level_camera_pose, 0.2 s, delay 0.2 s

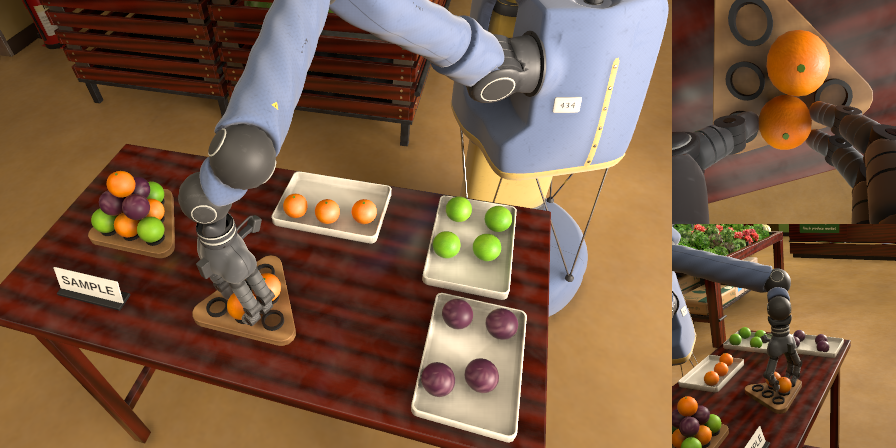R -220 770 529, 0 100 -1, 77 0 -64, 46, tips 0 -35 176, 15 34 178, -15 33 178. Base. Camera 833, -4 73 68, 100 6 0
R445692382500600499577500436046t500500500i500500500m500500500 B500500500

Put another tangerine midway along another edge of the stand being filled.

R445692382500600499577500436051t500497500i500503500m500503500
